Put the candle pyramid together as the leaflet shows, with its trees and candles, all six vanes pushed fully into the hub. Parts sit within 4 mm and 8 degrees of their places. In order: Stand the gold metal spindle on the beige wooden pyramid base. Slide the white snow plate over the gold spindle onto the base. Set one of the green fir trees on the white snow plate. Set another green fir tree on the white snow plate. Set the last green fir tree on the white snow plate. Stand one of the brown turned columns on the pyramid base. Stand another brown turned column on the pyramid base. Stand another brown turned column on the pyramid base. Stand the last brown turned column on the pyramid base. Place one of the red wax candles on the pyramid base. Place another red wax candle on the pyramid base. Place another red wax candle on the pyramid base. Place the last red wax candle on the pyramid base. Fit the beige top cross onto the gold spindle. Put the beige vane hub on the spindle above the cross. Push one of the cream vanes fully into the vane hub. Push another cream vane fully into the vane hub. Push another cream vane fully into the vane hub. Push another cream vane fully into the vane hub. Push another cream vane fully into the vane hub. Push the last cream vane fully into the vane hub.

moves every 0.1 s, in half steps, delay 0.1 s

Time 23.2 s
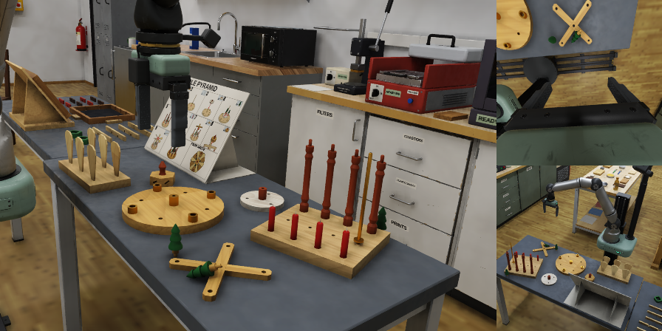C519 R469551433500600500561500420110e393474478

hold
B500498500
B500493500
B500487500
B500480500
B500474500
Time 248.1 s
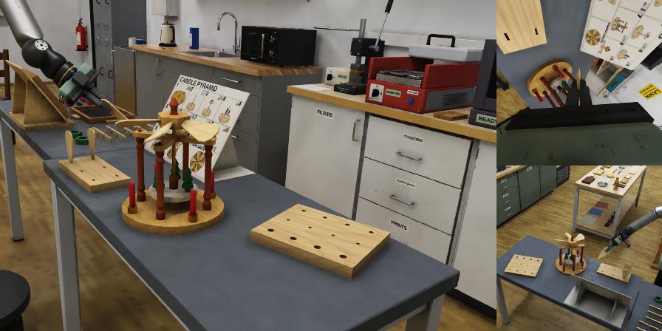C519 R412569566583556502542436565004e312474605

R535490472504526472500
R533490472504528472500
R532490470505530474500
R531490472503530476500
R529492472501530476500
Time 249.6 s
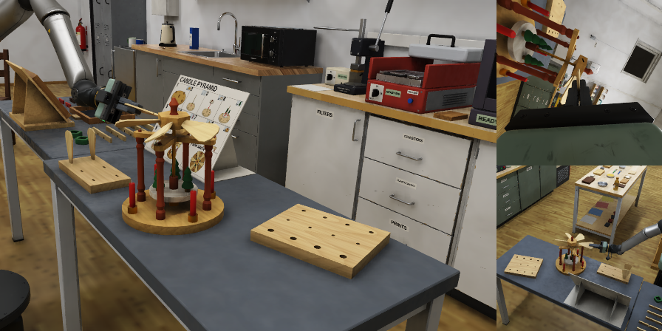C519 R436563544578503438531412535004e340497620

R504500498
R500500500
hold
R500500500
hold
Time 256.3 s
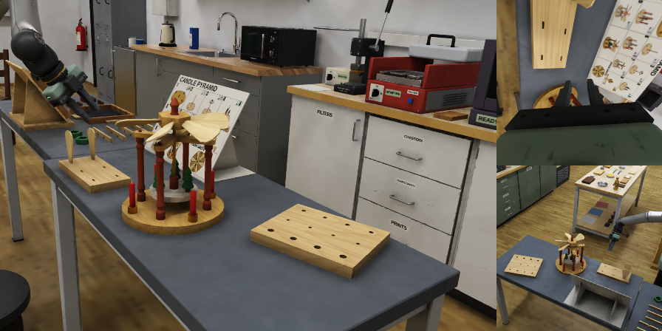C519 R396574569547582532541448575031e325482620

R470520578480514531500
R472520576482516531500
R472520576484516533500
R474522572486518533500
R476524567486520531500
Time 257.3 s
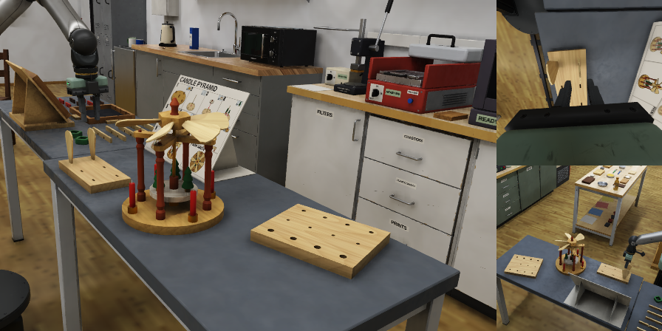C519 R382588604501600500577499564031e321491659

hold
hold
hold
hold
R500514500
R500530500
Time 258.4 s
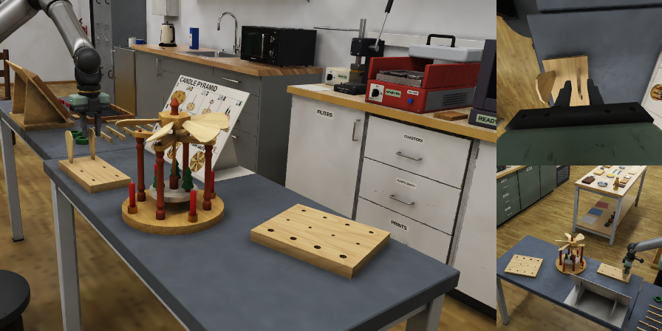C519 R382601605500600500577500564031e326496659

hold
hold
R500500500500500498470
hold
hold
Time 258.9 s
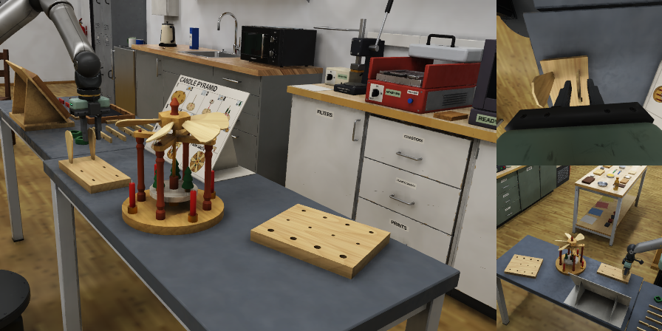C519 R382603605501600500577499564016e327496659

hold
hold
hold
R500482500
R502462498
R506450494498494494500
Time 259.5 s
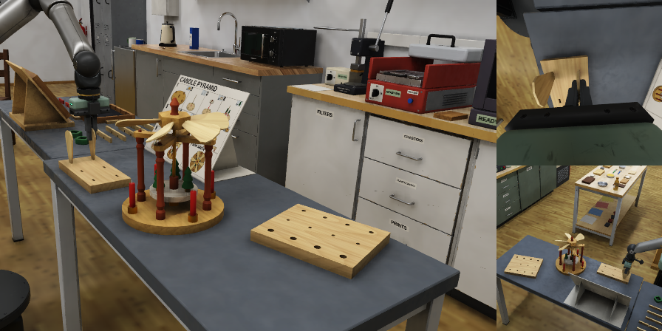C519 R382600605501600500577499564004e325494659

R513450487497488488500
R519454479497484480500
R525462473497482474500
R530466468498482470500
R534468464500482466500
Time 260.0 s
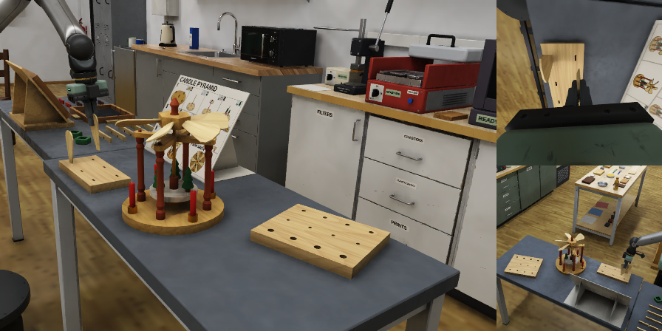C519 R386589601515599499568491572004e319486655

R536470462504486466500
R540470460506490464500
R544470458506494464500e492476436
R542470456508498464500e499484442
R544472456508502464500
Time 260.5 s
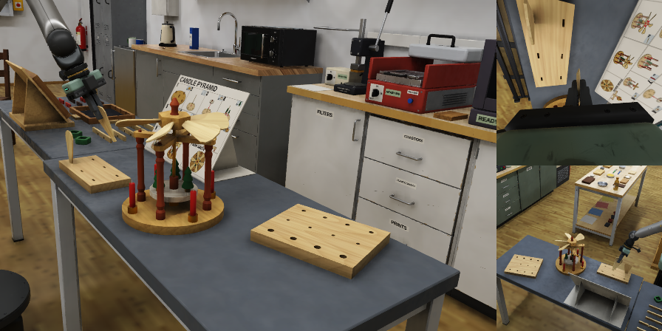C519 R398580589549587506551466579004e315477635

R544474454508506464500
R542476454510510465500
R542478454510514467500
R542478454508516467500
R538480458508518467500
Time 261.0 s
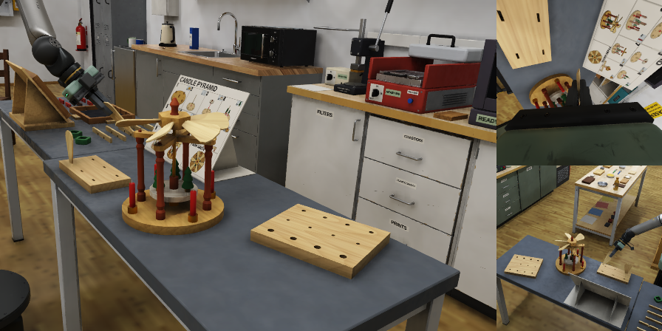C519 R410573576574566507543444571004e319478625

R536482458508522469500
R534484458506524472500
R534484460507524474500
R530486458505526474500
R528486460505528474500
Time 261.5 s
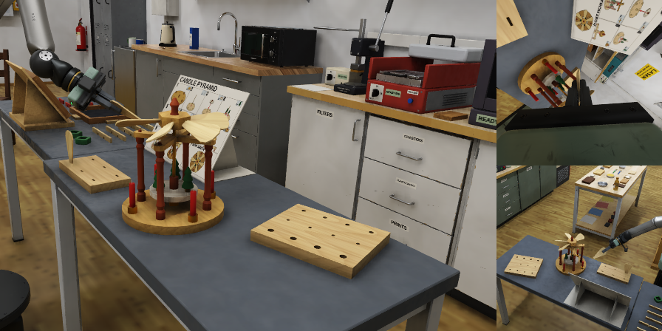C519 R419568565590544493540428558004e327484624

R528488462503528476500
R526488465501530476500e534536530
R526488467501530476500e534540536
R524490467501530478500
R522492467501532480500
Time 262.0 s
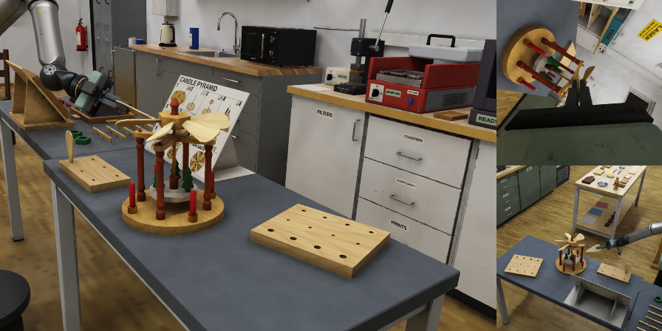C519 R426565555592524469536419546004e336493631

R520492469499532480500
R520492469497532480500
R524492467497530482500
R526494469497526484500
R525498475497516490500
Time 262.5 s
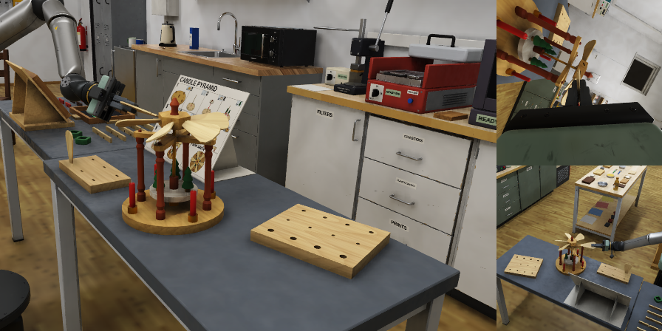C519 R433563546582508444533413537004e344507640

R521500481
R511500487500502498500
hold
hold
hold
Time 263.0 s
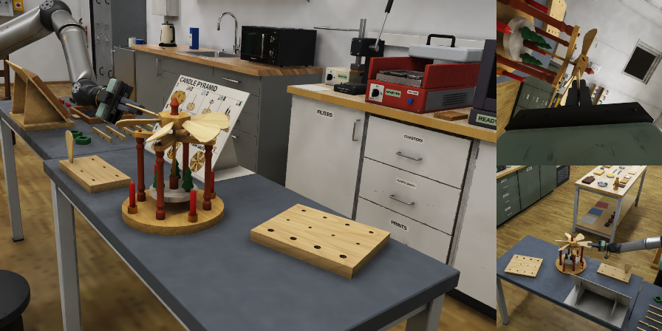C519 R436563542579504439532412536004e347511640

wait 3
R502498498
R506498496
R506498494
R506500494
R508500494
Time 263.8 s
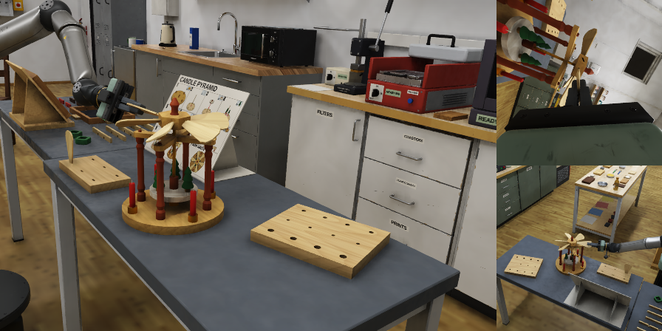C519 R437563541579504439532412536004e347511639

R510502493500498502500
R512502491
R513500489500500500500
R514500491
R512500491
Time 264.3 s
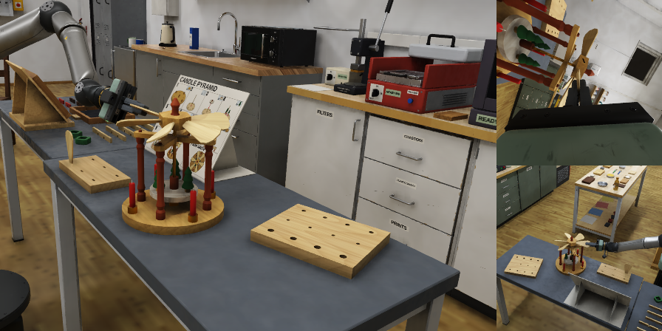C519 R440563539580505440532412536004e348512637

R506500494
hold
R500500500
hold
hold
hold
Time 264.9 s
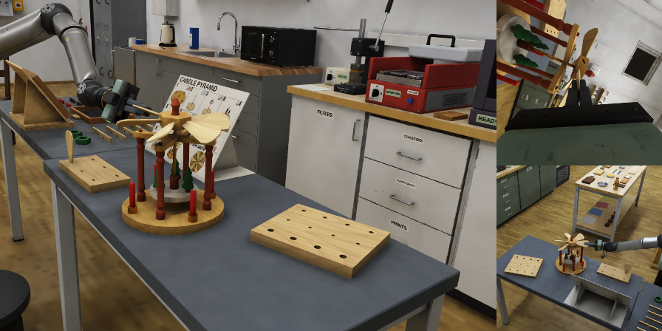C519 R442563538580505440532412536004e349513636

R498500496500494500500
R493500490500486500500
R489500483500478500500
R489500479500470500500
R489500475500466500500
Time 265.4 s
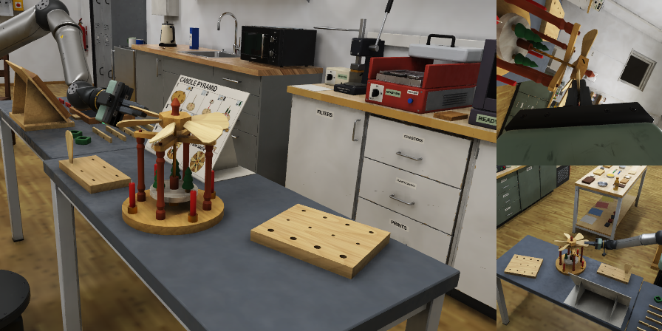C519 R440563535588505453526413541004e348509626

R488500471500462500500
R490500472500460500500
R490500468502462500500
R494500470500462500500
R496500468500462500500
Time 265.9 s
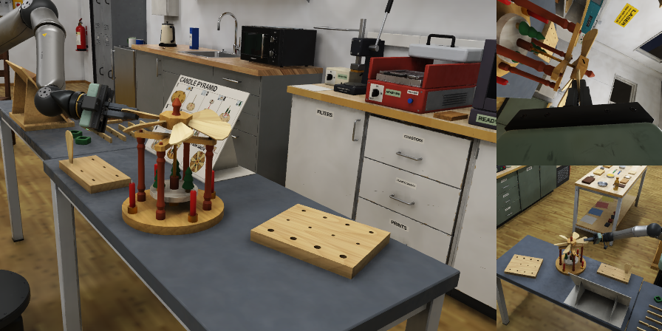C519 R437563527599505486511412547004e348511604

R498500468500462500500
R500500468500462500500
R502500468500462500500
R504500470500464498500
R506500472500466498500
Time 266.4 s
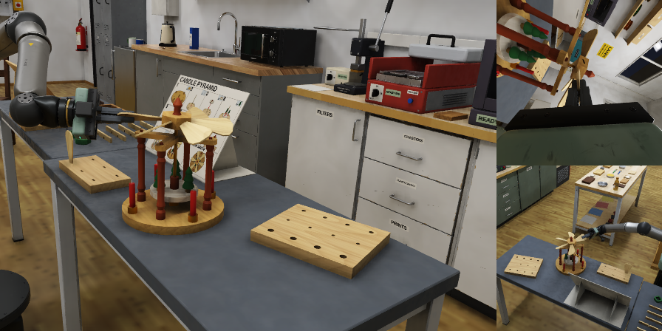C519 R438563518597505522493412548004e347523581

R507500476500470500500
R505500482500478500500
R503500490500486500500
R502500494
R500500498500498500500
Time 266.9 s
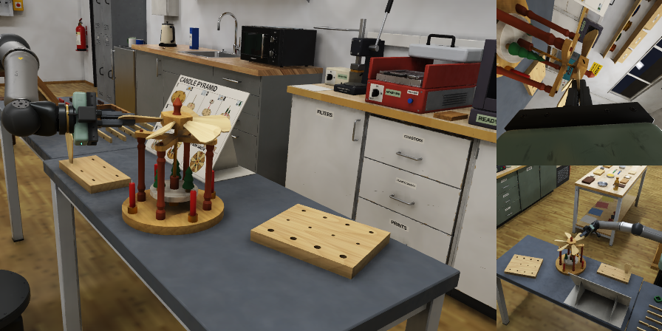C519 R439563514592505540485412546004e344535567

hold
hold
R500500500500500500533
hold
hold
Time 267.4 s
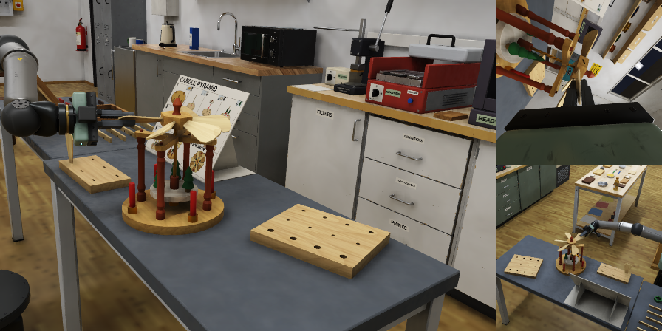C519 R439563514591505540485412546037e344535567

hold
hold
hold
hold
hold
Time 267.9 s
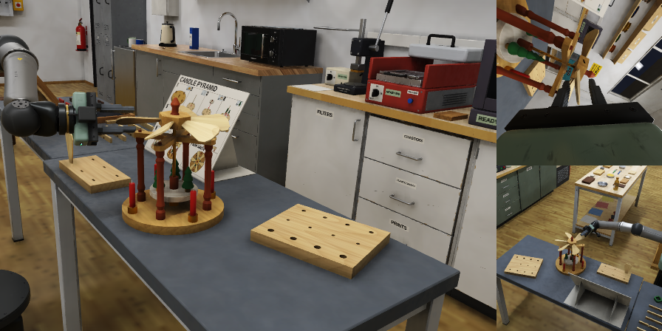C519 R439563514591505540485412546037e344535567

R481500491
R459498482
R443496479500504500500
R441498485500508502500
R450502499498516508500
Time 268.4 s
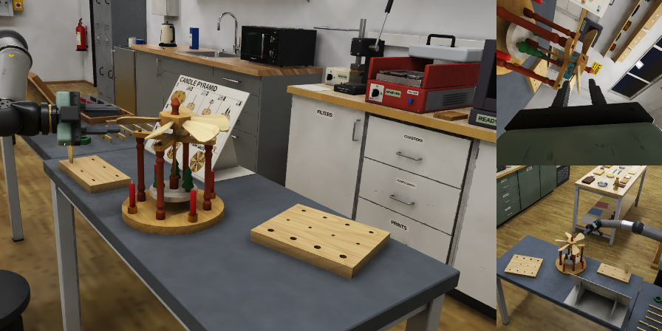C519 R428563510593505537487412546037e343529568

R460504510497526514500
R471502520497530516500
R473504520497532518494
R473506520499532518500
R475508523499530518500
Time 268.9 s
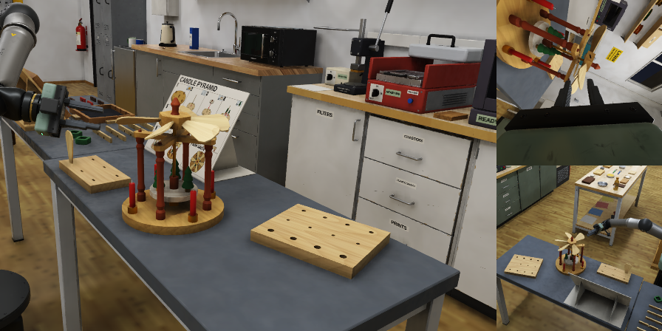C519 R419564515597520510513413548031e345512588

R473508526501530520500
R472508530501530522500
R470508534503530522500
R470508538505530522500
R466508542505528524500
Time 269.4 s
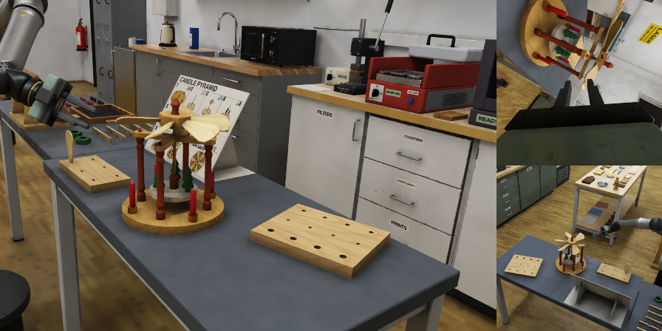C519 R411566523591538484542417538031e341499610

R464510544507526526500
R465512548509524526500
R463512556512524527500e460462568
R459514564514520529500
R458514568514516531500
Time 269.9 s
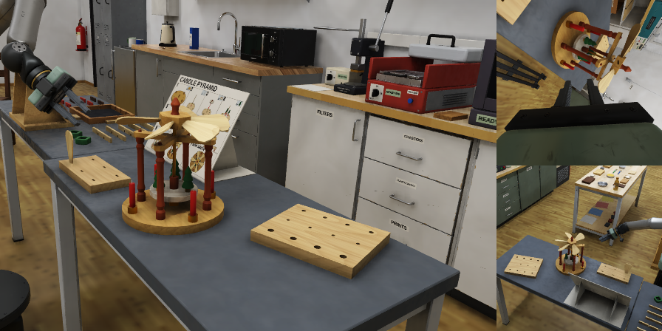C519 R400569538573561470568429518031e330487628

R456516571514510531500
R456516577516504533500e452470535
R458518580516496533500e466484540
R460518580516492533500
R460518576514486531500
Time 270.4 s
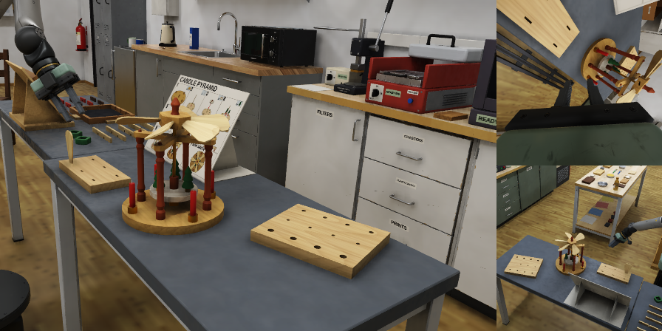C519 R389573556553582477585448509031e319480636

R462518572512482531500
R466518566512478529500
R469518562510476528500
R469516556508474528500
R473516554505472526500
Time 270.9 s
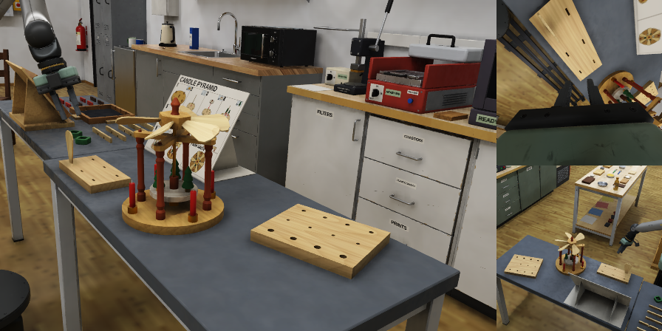C519 R378578576529595494593473524031e316481646

R477518549503470524500
R476518545503470522500
R478516541501470520500
R480518537499468520500
R480522537497468518500
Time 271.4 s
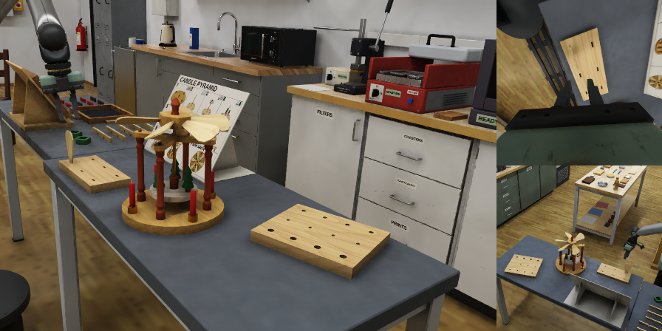C519 R372583588510600501586491550031e316482650

R482526533497472516500
R485532525499480512500
R491532517498488508500
R494520508500494504500
hold
